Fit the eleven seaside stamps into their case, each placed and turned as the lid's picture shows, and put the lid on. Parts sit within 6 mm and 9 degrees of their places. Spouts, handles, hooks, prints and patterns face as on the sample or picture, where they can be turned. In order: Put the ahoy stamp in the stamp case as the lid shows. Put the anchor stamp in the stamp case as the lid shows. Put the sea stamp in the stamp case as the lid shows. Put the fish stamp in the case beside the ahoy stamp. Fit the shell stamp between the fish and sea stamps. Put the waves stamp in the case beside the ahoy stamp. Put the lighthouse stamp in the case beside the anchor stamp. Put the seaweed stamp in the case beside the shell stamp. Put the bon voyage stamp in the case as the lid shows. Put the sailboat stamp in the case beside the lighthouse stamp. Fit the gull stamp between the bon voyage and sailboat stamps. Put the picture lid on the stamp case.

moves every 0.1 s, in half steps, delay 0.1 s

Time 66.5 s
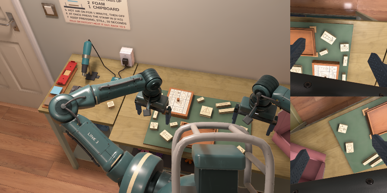C549 R579729403500600500410500544110e631679348 L492738426500600501410500544110e425677393

hold
B500501500
B501504501
B501508502
B502512504
B502516505
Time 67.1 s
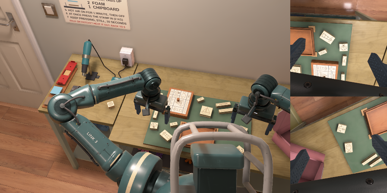C549 R577729405500600500410500544110e628679351 L490738428500600501410500544110e422677394

B503519506
B504522507
B505526508
B505529509
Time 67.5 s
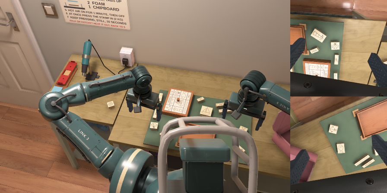C549 R568729411500600500409500542110e620679358 L481738432500600501409500542110e413677397

B505532509
B505534510
B505536511
B506537511
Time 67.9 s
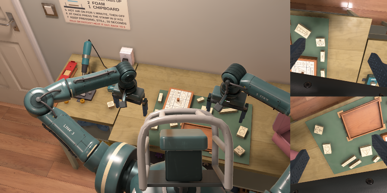C549 R554729420500600500408500539110e606679369 L466738438500600501408500539110e399677402

B506538512
B506539512
B506540512
B506540512
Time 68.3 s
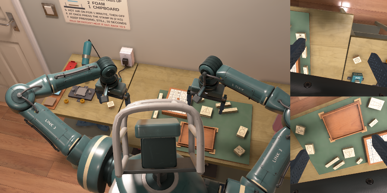C549 R534729431500600500407500536110e591679381 L446738447500600501407500536110e382677407

B506539512
B506538512
B506538511
B506536511
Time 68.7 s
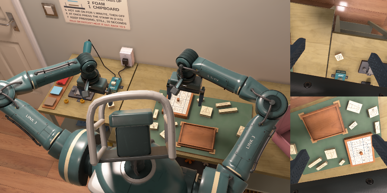C549 R519729440500600500406500533110e575679393 L430738452500600501406500533110e365677411

B505534510
B505531509
B505529508
B504526508
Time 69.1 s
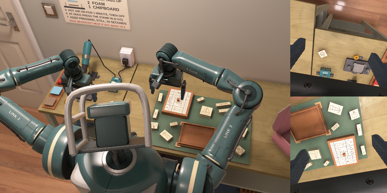C549 R502729449500600500405500530110e561679402 L413738458500600501405500530110e351677415

B503523507
B503519506
B503516505
B502512504
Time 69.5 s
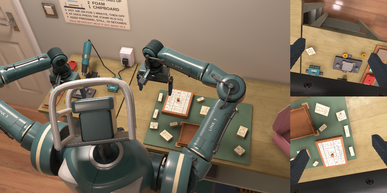C549 R493729453500600500404500528110e553679408 L404738461500600501404500528110e343677416

B501508503
B501504501
hold
hold
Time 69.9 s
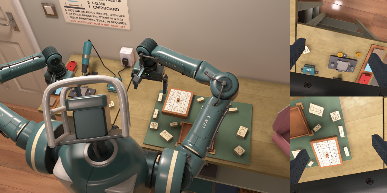C549 R490729454500600500404500528110e550679409 L401738462500600501404500528110e340677417

hold
hold
hold
R502514503499500498460
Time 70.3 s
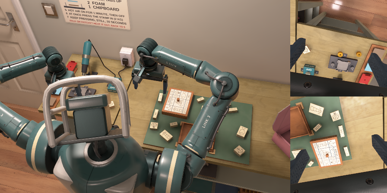C549 R490730454500600500404500528109e550679409 L401738462500600501404500528110e340677417

R502530508499500498460
R504560516499500498460
R507584521500500500460
R507602526500500500460
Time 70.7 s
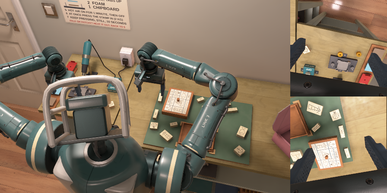C549 R491741457501600499404501528078e551684412 L401738462500600501404500528110e340677417

R508610527500500500460e499548523
R507614528500500500460e497548523
R509612529500500500465
R508606527
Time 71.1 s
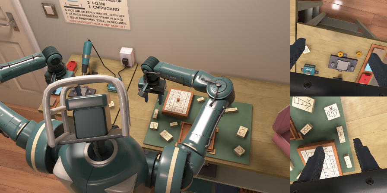C549 R492765463501600499404501528042e550695417 L401738462500600501404500528110e340677417

R507594524
R505568518
R504542511
R501520506
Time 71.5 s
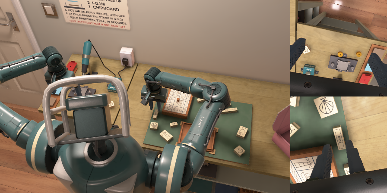C549 R494780467501600499404501528025e549704420 L401738462500600501404500528110e340677417

hold
hold
hold
R500518500
R500538500
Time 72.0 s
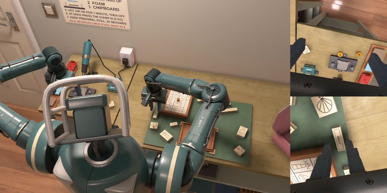C549 R494782467501600499404501528025e548705421 L401738462500600501404500528110e340677417

R500546500
R500536500
R500520500
hold
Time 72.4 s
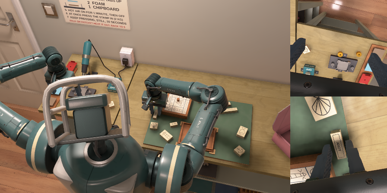C549 R494789467501600499404501528025e548709421 L401738462500600501404500528110e340677417

hold
R500500500501500502485
hold
hold
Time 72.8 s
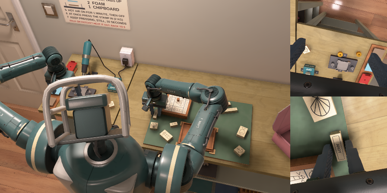C549 R494789467500600499404500528016e548709421 L401738462500600501404500528110e340677417

hold
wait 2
R500486500
R501468497500502500500
R510450490500510500500e514466488
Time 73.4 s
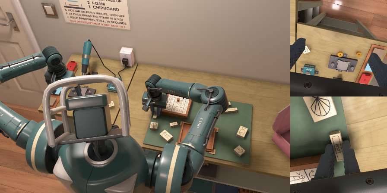C549 R494788467500600500404500528016e549708421 L401738462500600501404500528110e340677417

R524446477500522500500e531456473
R549462456500540500500
R570482438500558500500
R587496426500572500500
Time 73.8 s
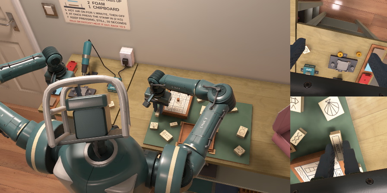C549 R501779461500600500412500548016e559701412 L401738462500600501404500528110e340677417

R592500419500578500500
R595500417498582501500
R595500417498582501500e572496395
R595502417497582499500
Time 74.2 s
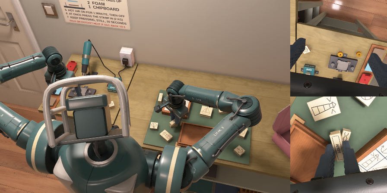C549 R520778444499600500452499588016e576700392 L401738462500600501404500528110e340677417

R593502416499580498500
R588506421499576498500
R580510430500568500500
R558510449497550499500
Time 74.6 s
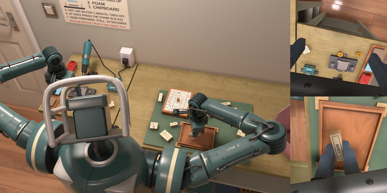C549 R539779427499600500507500600016e586705367 L401738462500600501404500528110e340677417

R537508468497532499500
R517504486499516498500
hold
hold
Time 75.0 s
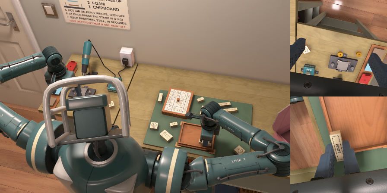C549 R546780421500600500527500596016e587707360 L401738462500600501404500528110e340677417

hold
R504500503
R506500503
R505504502
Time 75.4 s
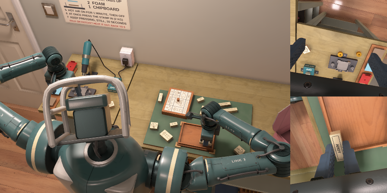C549 R547780421500600500527500596016e587707360 L401738462500600501404500528110e340677417

R501510502
R500518500
R500522500
R501522497
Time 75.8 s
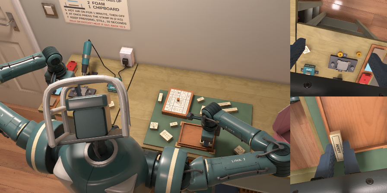C549 R547784421500600500527500596016e587708361 L401738462500600501404500528110e340677417

R501518497502500499500
R501512497e501514497
R502506499e501514497
R502502499
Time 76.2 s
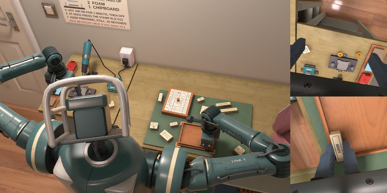C549 R547786421500600500527500596016e587710360 L401738462500600501404500528110e340677417

hold
hold
R500500500
R500500500500500500510
R500500500500500500505
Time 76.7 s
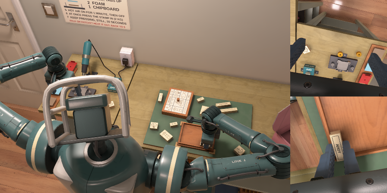C549 R548786421500600500527499596017e587710360 L401738462500600501404500528110e340677417

hold
hold
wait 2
R500486500
R502468499
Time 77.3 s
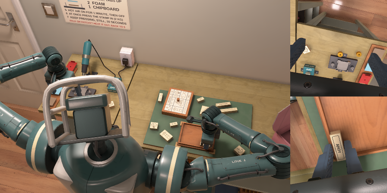C549 R548786421500600500527500596021e587710360 L401738462500600501404500528110e340677417

R511454496498506501500
R527452494498514501522
R551468489500528500500
R575488486500538500500
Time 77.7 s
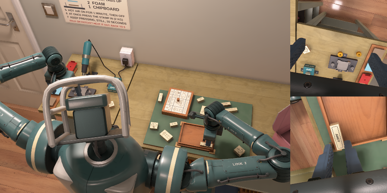C549 R553777419500600500537500593034e588710353 L401738462500600501404500528110e340677417

R590502481500548500500
R597506480499552498500
R595514481499550498500
R585520484500544500500
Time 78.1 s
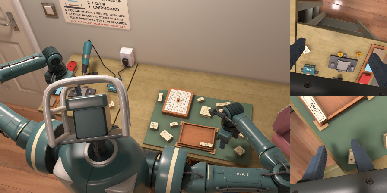C549 R571777416500600500564500577043e587714342 L401738462500600501404500528110e340677417

R562520488500532500500
R539514492500520500500
R519508496499510498500
hold
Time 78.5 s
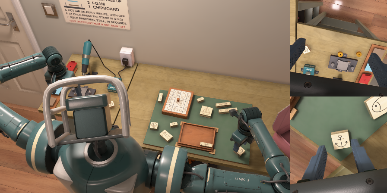C549 R582781413500600500579500562043e586715339 L401738462500600501404500528110e340677417

hold
hold
R498516501
R498534501
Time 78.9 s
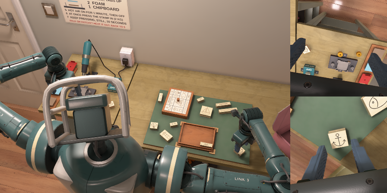C549 R583781414501600499579500561043e586715340 L401738462500600501404500528110e340677417

R499540503503502501500
R501532502
R500518500500500500500
hold
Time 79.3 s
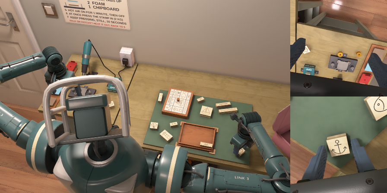C549 R582789414500600500580500561043e587716341 L401738462500600501404500528110e340677417

hold
R500500500500500500485
hold
hold
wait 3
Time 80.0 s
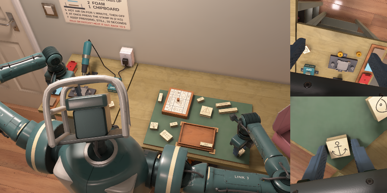C549 R582789414500600500579500561039e587716341 L401738462500600501404500528110e340677417

hold
hold
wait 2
R500484500
R498466501501500502500
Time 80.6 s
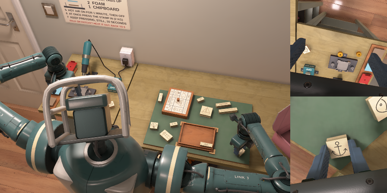C549 R582789414500600500579500561033e587716341 L401738462500600501404500528110e340677417

R488452507501506502500
R474448515500512500500
R452464529500524500500
R429484542500536500500e506476556 Le499500498
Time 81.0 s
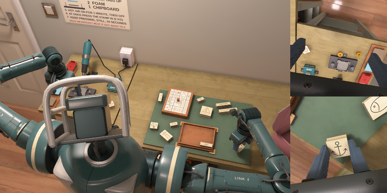C549 R579779416500600501583500556033e587714343 L401738462500600501404500528110e340677417

R414496551498542501500
R410496555500546500500
R406500557500548500500
R404500558500550500500
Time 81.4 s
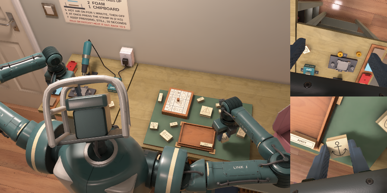C549 R561778427500600500596500528033e587708360 L401738462500600501404500528110e340677417

R404500558501550502500e479474601
R406502557501548502500e470474602
R411504554500546500500
R421510547500540500500
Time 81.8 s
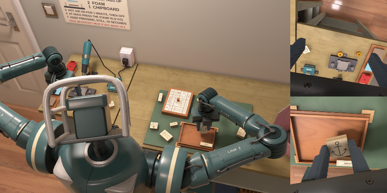C549 R540778439500600500600500493033e581703382 L401738462500600501404500528110e340677417

R442508535503530501500
R464506522503520501500
R485504511
R496502505
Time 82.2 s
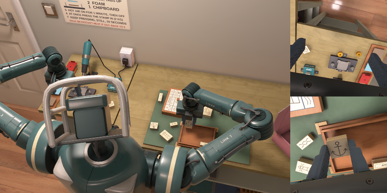C549 R529780446500600500596500474033e577703391 L401738462500600501404500528110e340677417

hold
hold
R500506500
R500512500
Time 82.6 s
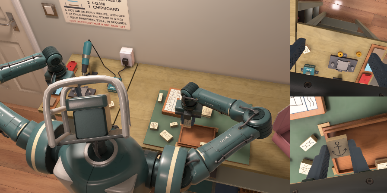C549 R529781446500600501596500474033e577704391 L401738462500600501404500528110e340677417

R500518500
R500520500
R499520503
R499518503
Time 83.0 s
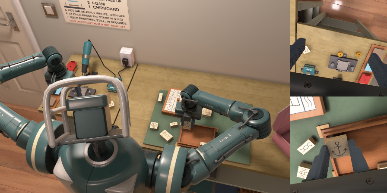C549 R529785446500600500596500474033e577705392 L401738462500600501404500528110e340677417

R499514503
R498508501
R498502501
hold
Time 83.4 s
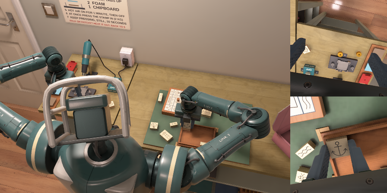C549 R529787447500600500596500474033e576706393 L401738462500600501404500528110e340677417

hold
R500500500500502500510
R500500500500502500505
hold
hold
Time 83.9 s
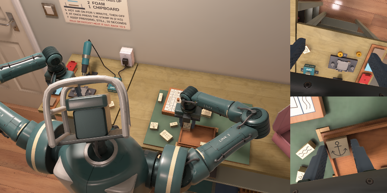C549 R529787447500600501596500473039e576706393 L401738462500600501404500528110e340677417

hold
hold
R500484500
R501468502497500499500
R508456514497508499500
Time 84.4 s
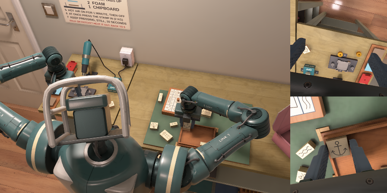C549 R529784447500600500596500473038e576705393 L401738462500600501404500528110e340677417

R515456531500520500487
R531470559500540500500e484482520
R543488586500556500500e475494537
R554500605500568500500e465504552
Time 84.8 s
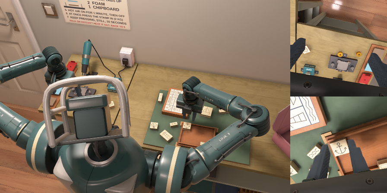C549 R534777455500600499589500454025e573702397 L401738462500600501404500528110e340677417

R555506611500574500500e459518557
R556514608502572499500e451524564
R550522598502566499500
R537520573502550499500
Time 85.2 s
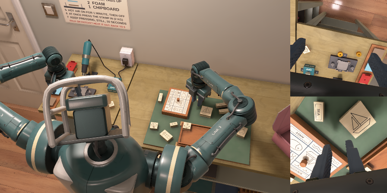C549 R545779478500600499555500416025e564707409 L401738462500600501404500528110e340677417

R524514546502532499500
R512508521
R504504507
hold
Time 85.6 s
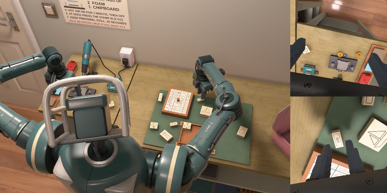C549 R550782487500600500537500407025e559710414 L401738462500600501404500528110e340677417

R500500500500500500500
hold
R500502500
R500518500
R498534501500498500500
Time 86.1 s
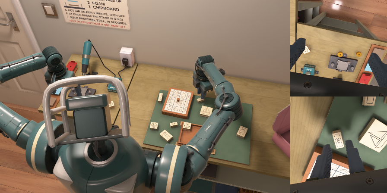C549 R549784486500600500537500407025e559710414 L401738462500600501404500528110e340677417

R498538501
R501530502500498500500
R502518499
hold
